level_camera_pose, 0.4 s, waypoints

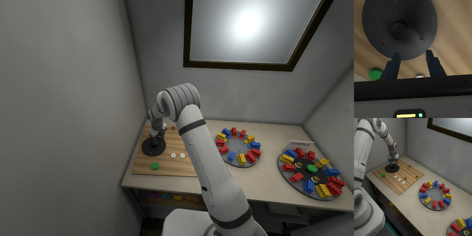R -115 718 572, 0 100 0, 69 0 73, 48. Base. Camera 807, 0 67 74, 100 0 0
R471680393500600500569500573048 B500500500

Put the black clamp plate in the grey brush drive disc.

R460683395500600500568500574048
